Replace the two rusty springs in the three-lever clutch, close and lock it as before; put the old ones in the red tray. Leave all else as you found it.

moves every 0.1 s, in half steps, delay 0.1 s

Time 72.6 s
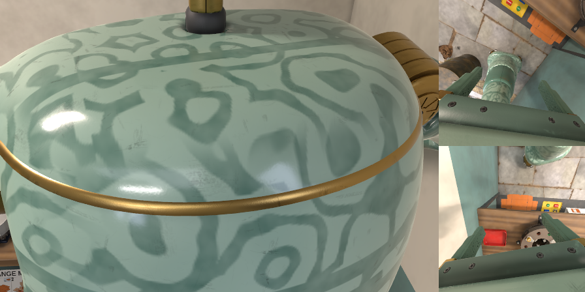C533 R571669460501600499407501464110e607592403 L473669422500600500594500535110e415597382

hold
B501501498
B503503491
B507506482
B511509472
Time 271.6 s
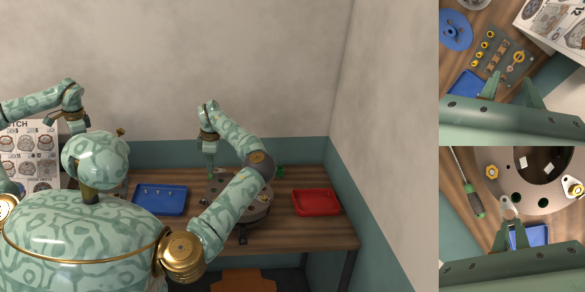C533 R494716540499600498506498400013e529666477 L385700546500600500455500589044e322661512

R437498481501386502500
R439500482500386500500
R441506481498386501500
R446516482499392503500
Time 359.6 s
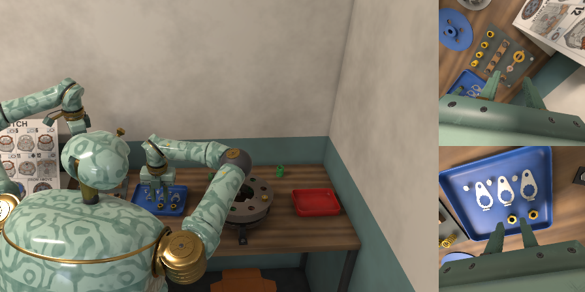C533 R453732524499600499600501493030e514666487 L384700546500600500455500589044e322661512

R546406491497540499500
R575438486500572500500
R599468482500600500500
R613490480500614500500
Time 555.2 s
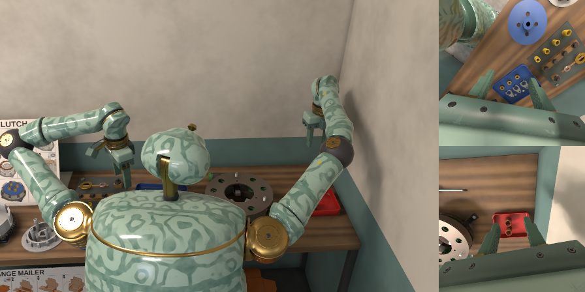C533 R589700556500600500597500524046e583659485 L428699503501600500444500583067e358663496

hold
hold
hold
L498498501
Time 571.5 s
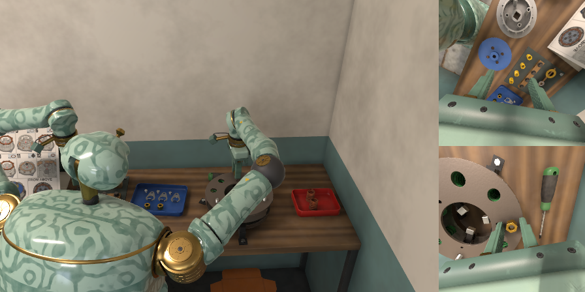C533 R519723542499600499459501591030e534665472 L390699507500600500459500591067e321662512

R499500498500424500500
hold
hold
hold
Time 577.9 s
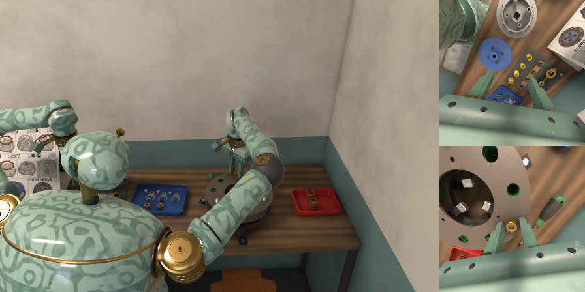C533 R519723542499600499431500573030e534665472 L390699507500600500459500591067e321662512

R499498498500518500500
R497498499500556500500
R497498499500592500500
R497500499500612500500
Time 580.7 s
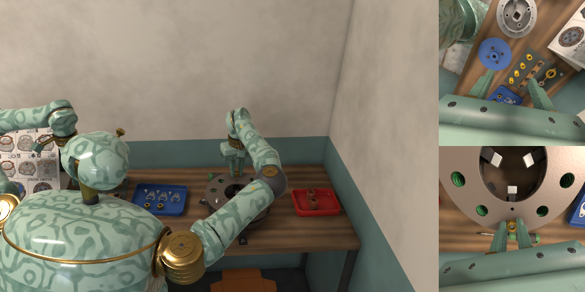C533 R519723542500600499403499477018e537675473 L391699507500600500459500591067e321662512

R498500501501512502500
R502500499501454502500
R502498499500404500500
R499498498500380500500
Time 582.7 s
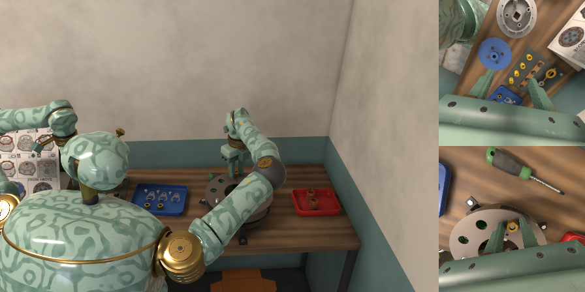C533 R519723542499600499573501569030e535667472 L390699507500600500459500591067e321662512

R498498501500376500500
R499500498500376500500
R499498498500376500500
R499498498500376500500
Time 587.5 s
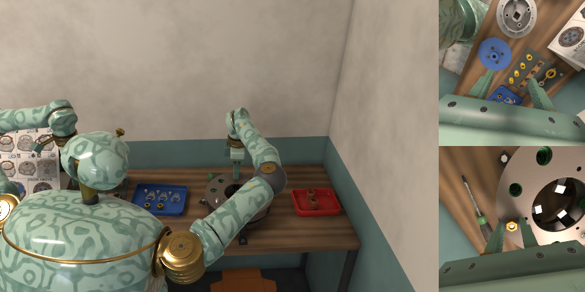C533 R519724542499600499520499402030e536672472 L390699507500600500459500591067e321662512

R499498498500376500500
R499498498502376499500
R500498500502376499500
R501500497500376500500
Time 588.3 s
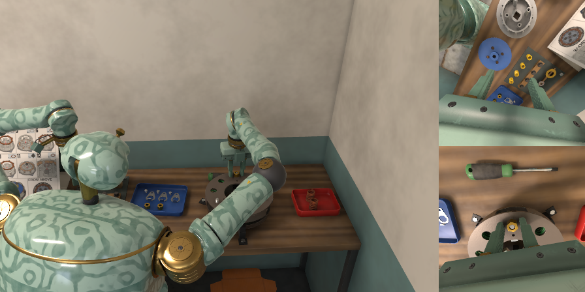C533 R519724542499600499595501530030e535669472 L390699507500600500459500591067e321662512

R500500500500376500500
R499498498500376500500
R499498498500376500500
R499498498500376500500
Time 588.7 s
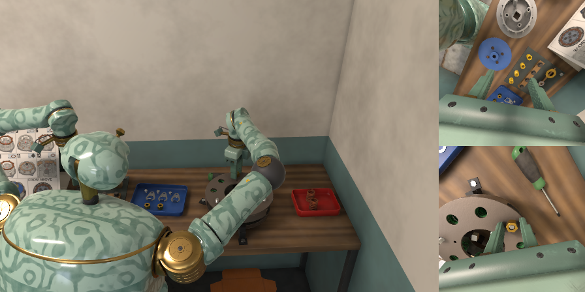C533 R519723542500600499536501593030e535667472 L390699507500600500459500591067e321662512

R499500498500376500500
R500498500501376502500
R500498500500384500500
R499498498500426500500
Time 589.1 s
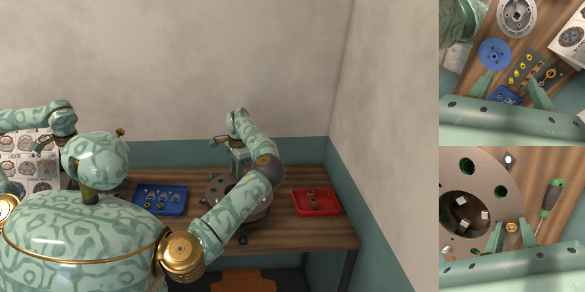C533 R519724542499600499450500586030e534666472 L390699507500600500459500591067e321662512

R499498498500470500500
hold
hold
R499500498500504500470
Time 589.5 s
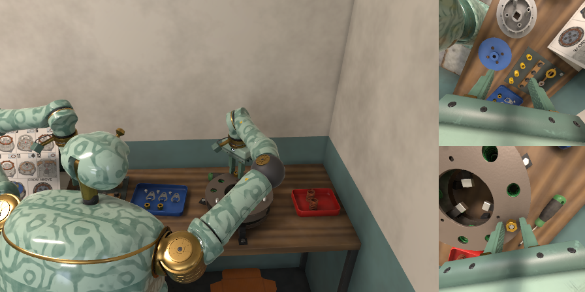C533 R519723542499600499431500573030e534665472 L390699507500600500459500591067e321662512

R499500498500512500500
R499500498500550500500
R500498500500590500500
R500498500500612500500
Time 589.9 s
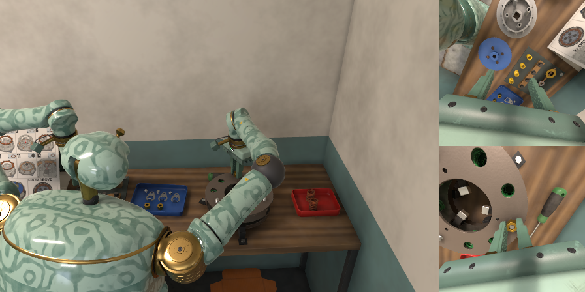C533 R519724542499600499460501592018e534666472 L391699507500600500459500591067e321662512

R500498500500616500500
R500498500500616500500
R500498500500616500500
R499498498500616500500
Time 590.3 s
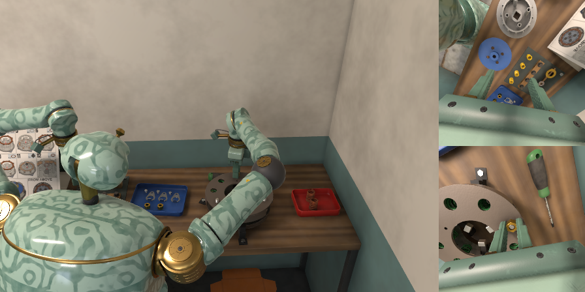C533 R519724542499600499531501595018e535667472 L390699507500600500459500591067e321662512

R499498498500616500500
R497498499500616500500
R497498499500616500500
R497498499500616500500
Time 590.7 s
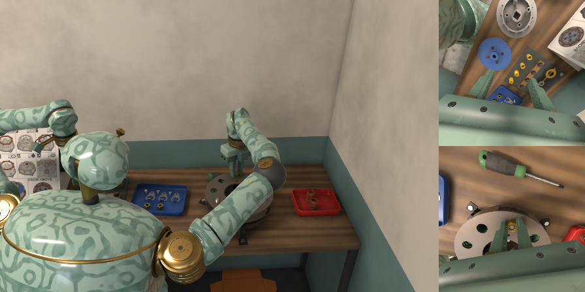C533 R519724542499600499595501530018e535669472 L391699507500600500459500591067e321662512

R497498499500616500500
R497498499500616500500
R497498499500616500500
R497498499500616500500
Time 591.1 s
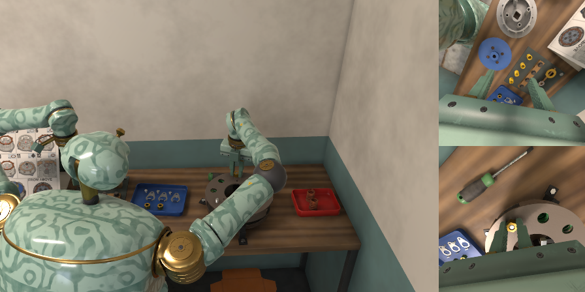C533 R519724542500600499591500459018e536670472 L391699507500600500459500591067e321662512

R497498499500616500500
R497498499500616500500e500502500
R497498499500616500500
R497500499500616500500
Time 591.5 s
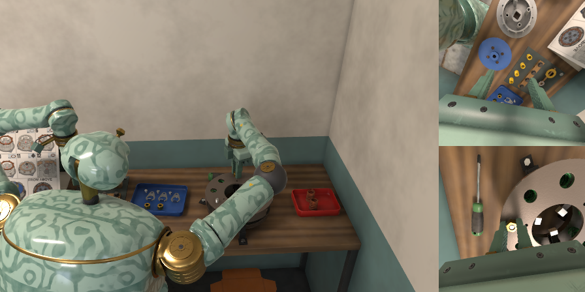C533 R519724542500600499530499405018e536671472 L391699507500600500459500591067e321662512

R497498499501610502500
R497498499501586502500
R497498499500556500500
R497498499500528500500
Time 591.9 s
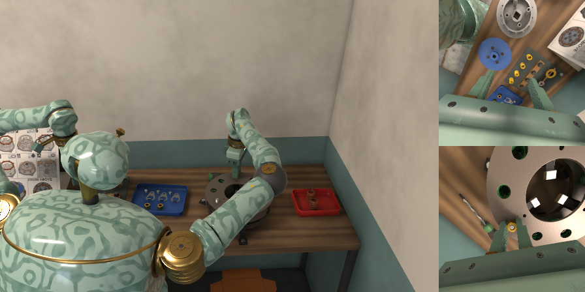C533 R519724542500600499462499408018e536673472 L391699507500600500459500591067e321662512

hold
hold
R497498499501500502512
hold
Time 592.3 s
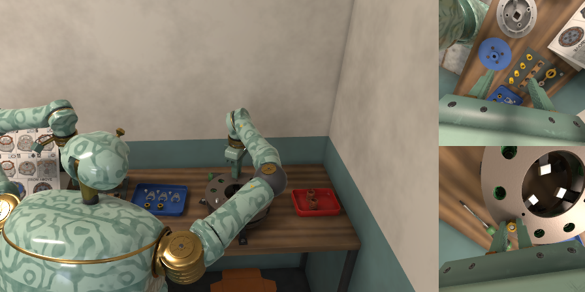C533 R519724542500600499455499411018e536673473 L391699507500600500459500591067e321662512

R498498501
hold
hold
hold
R499494498
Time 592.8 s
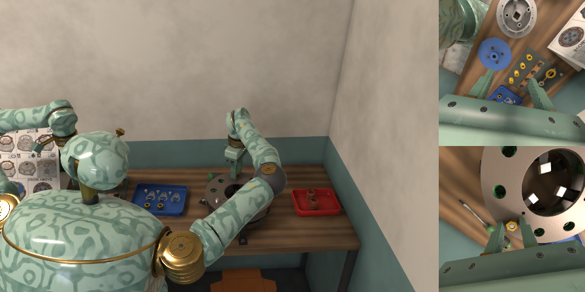C533 R518724542499600499455499411030e536673473 L390699507500600500459500591067e321662512

R494464496500498500500
R483438493499490498500
R445448486502456499500
R408478475500418500500
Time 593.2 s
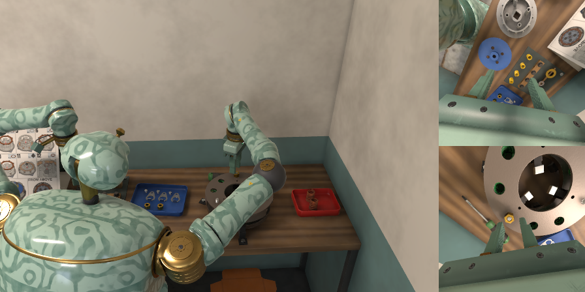C533 R516716541499600499460499408030e535670472 L391699507500600500459500591067e321662512

R387498470500400500500
R383504469500398500500
R380506468500398500500
R380506468500398500500
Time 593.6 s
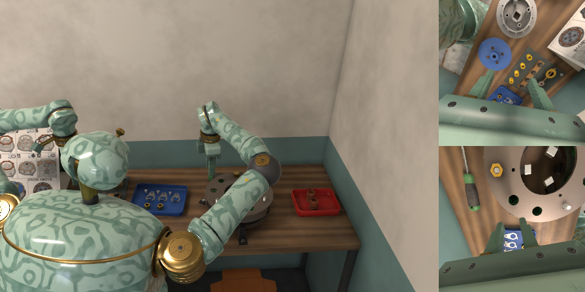C533 R493715535500600499529499404030e532666474 L390699507500600500459500591067e321662512

R380506468500398500500
R381508470501398502500
R383512469499396503500
R391520470498400501500
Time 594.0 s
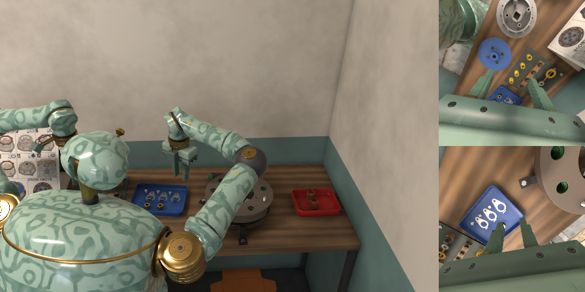C533 R468717529500600499587500450030e523664480 L390699507500600500459500591067e321662512

R419544476500428500500
R449570485501462502500
R477588493501486502500
R492588496
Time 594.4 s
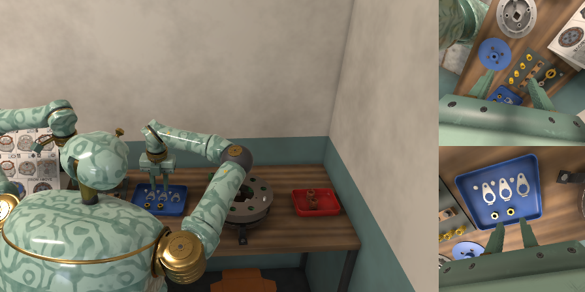C533 R453728524500600499600500493030e515668487 L390699507500600500459500591067e321662512

R499554498
R502518499
R500500500
hold
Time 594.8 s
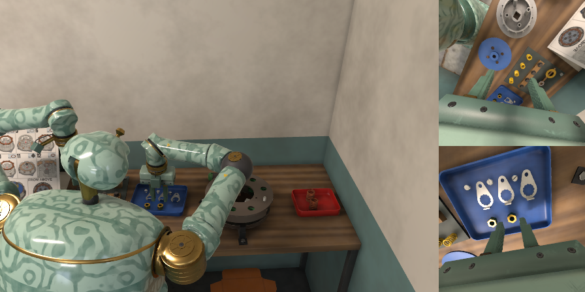C533 R452737524500600499600500493030e515675489 L390699507500600500459500591067e321662512

R499502498
R501520497
R501538497
R502542499
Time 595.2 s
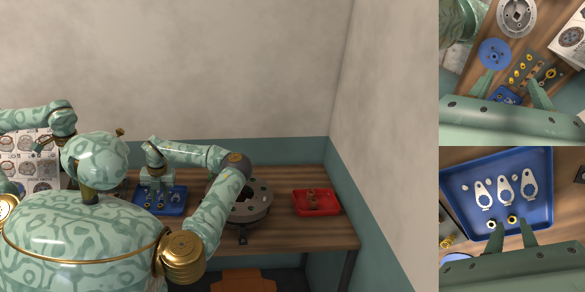C533 R452740524500600499600500493030e515676489 L390699507500600500459500591067e321662512

R500534500
R499520498
hold
hold
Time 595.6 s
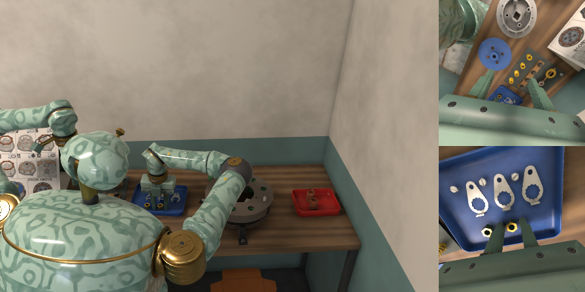C533 R452747524500600499600500493030e515680490 L390699507500600500459500591067e321662512

R500498500501500502470
hold
hold
hold
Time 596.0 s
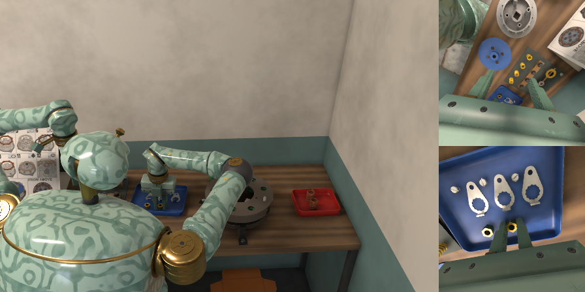C533 R452746524499600499600501493018e515680490 L390699507500600500459500591067e321662512

R499496498
R501478497
R502458499
R500448500
R499450498
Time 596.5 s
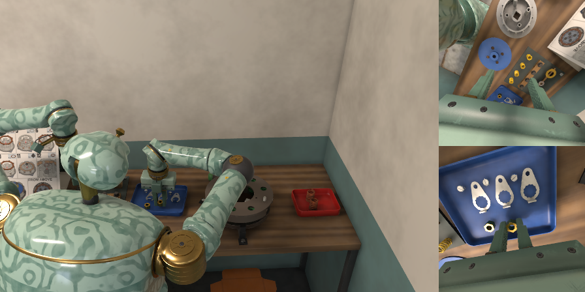C533 R453741524499600499600501493018e516678489 L390699507500600500459500591067e321662512

R499468498
hold
R500498500
hold
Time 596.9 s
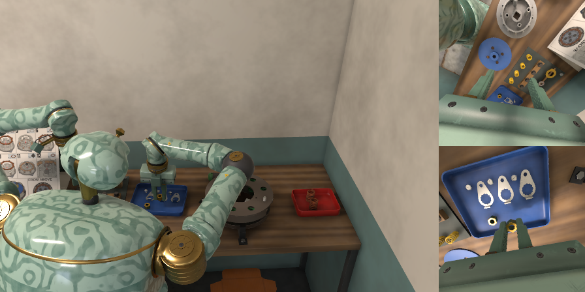C533 R453736524499600499600501493018e515674488 L390699507500600500459500591067e321662512

R499490498499494498500
R499452498499460498500
R502412499500422500500
R515398495500400500500
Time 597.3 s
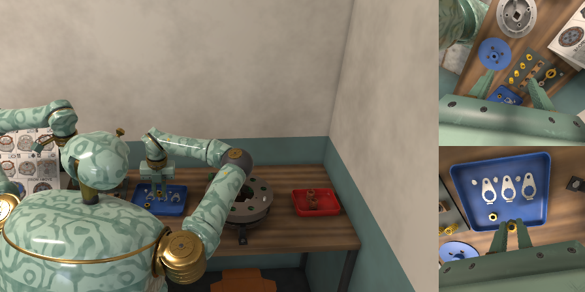C533 R453729524500600499599501512018e515671488 L390699507500600500459500591067e321662512

R534412487500396500500
R561440476500396500500
R586466468500396500500
R601482463500396500500
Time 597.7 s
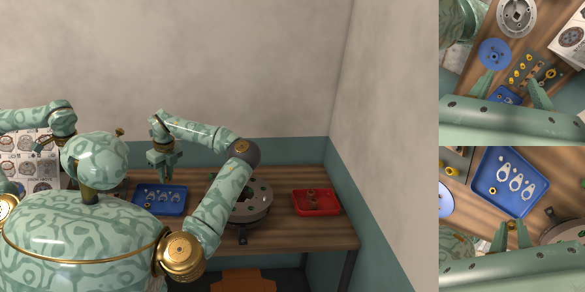C533 R462714521499600499565501576018e519659481 L390699507500600500459500591067e321662512

R607490461499398498500
R610494458499398498500
R610496458499398498500
R610496458497398499500
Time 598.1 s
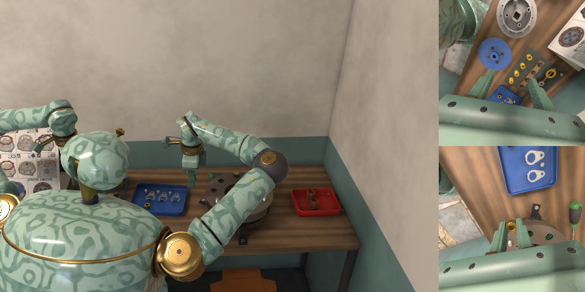C533 R484712513499600500496500600018e535657466 L390699507500600500459500591067e321662512

R603496460497406499500
R565496474499440498500
R526498489499476498500
hold
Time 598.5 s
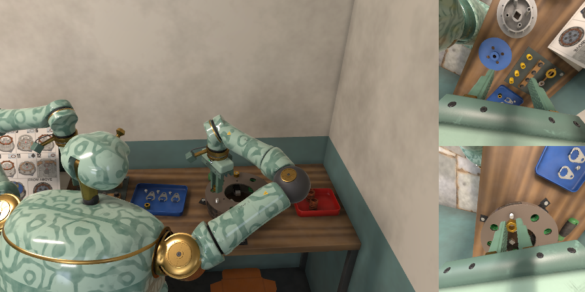C533 R501711507499600499445500584018e546659451 L391699506500600500459500591067e321662512

hold
R500514500
R500530500
R500538500
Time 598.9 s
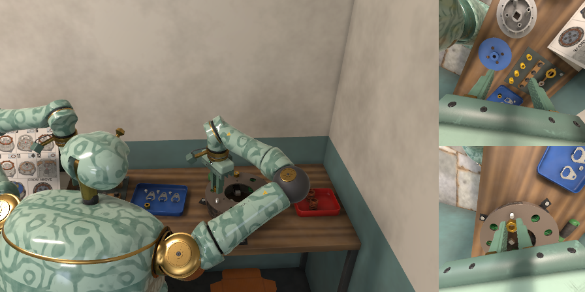C533 R501713507499600499445501583018e546659451 L390699507500600500459500591067e321662512

R500534500
R500520500
R500508500
hold
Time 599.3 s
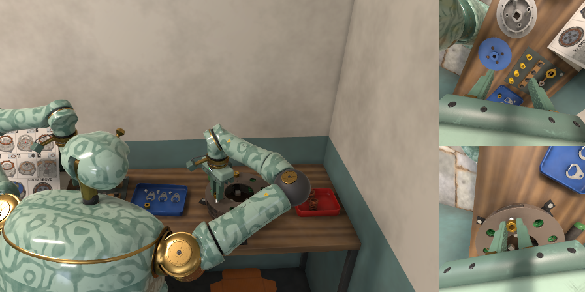C533 R501719507499600498445501583018e547662452 L391699507500600500459500591067e321662512

hold
R501500497
R501502497
R499506498
R499510498
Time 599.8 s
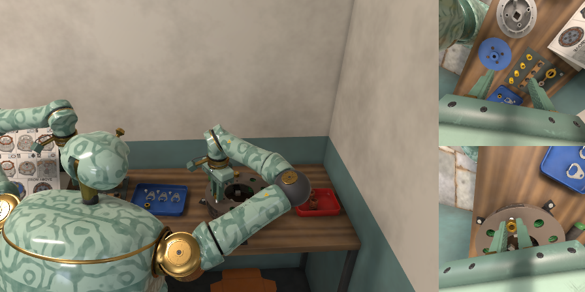C533 R501719507499600499445501583018e547663451 L390699507500600500459500591067e321662512

R499512498
R499512498
hold
hold
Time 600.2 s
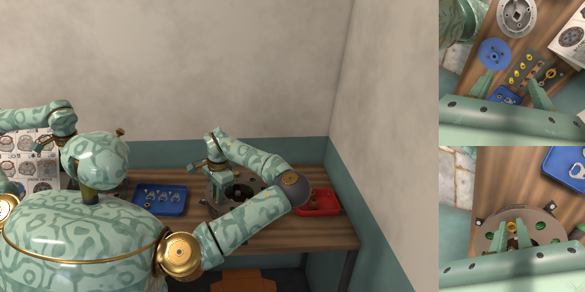C533 R501722507499600498445501583018e547664452 L390699507500600500459500591067e321662512

R499498498
hold
R499498498500506500500
R497498499500548500500
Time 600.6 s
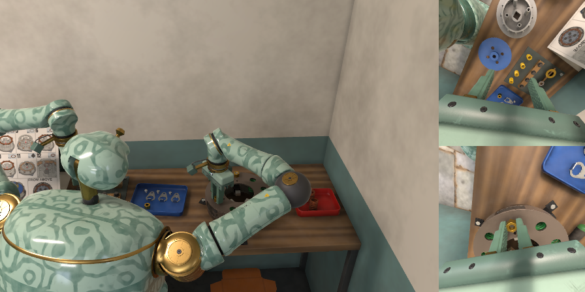C533 R501722507499600498445501584018e547664452 L390699507500600500459500591067e321662512

R498498501500594500500
R498498501500618500500
R498498501500622500500
R497498499500622500500e502504499
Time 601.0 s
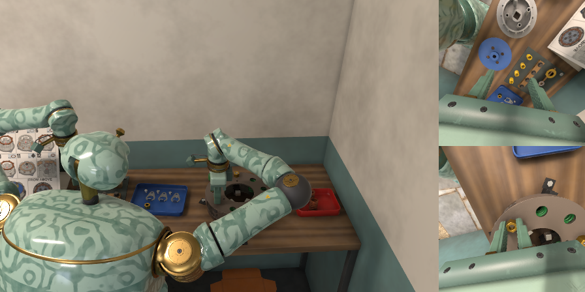C533 R501722507499600498508502600018e548666452 L391699507500600500459500591067e321662512

R497498499500624500500
R497498499500624500500
R498498501500622500500
R498498501500622500500
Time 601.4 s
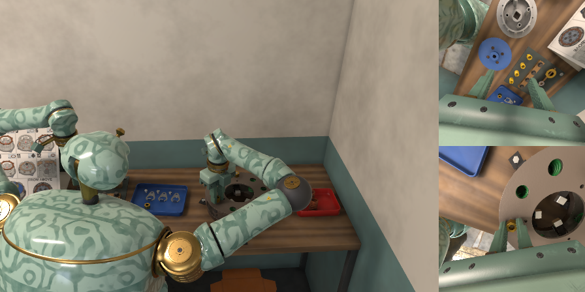C533 R501722507499600499582501557018e548667452 L391699507500600500459500591067e321662512

R498498501500622500500
R498498501498622501500
R498498501498622501500
R498498501498624501500e499504504
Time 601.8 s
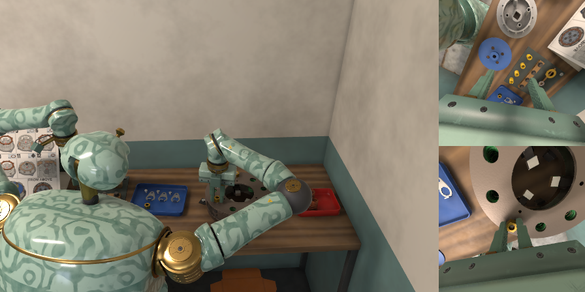C533 R501722507499600499596501473018e549670453 L391699507500600500459500591067e321662512

R498498501500624500500
R498498501500622500500
R498498501498622501500
R498498501498622501500
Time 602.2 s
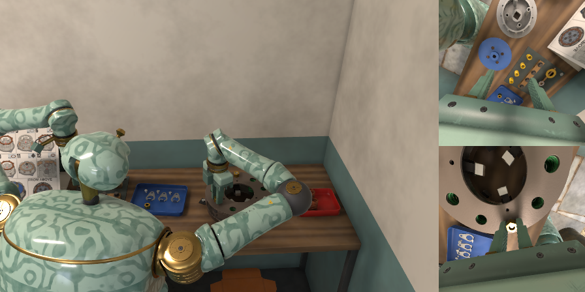C533 R501722507499600499539499408018e549672454 L391699507500600500459500591067e321663512

R498498501498622501500
R498498501500624500500
R498498501500620500500
R498498501498604501500
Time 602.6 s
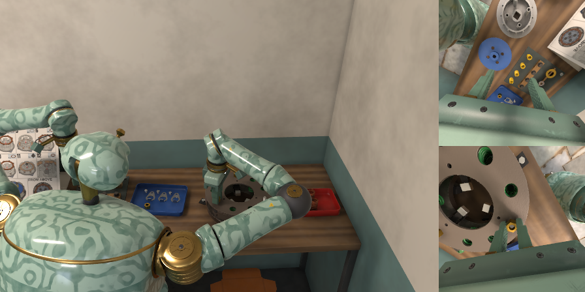C533 R502722507499600499454499411018e550676454 L391699507500600500459500591067e321663512

R497498499498582501512
R497498499500550500500
R498498501500512500500
R499498498500454500500
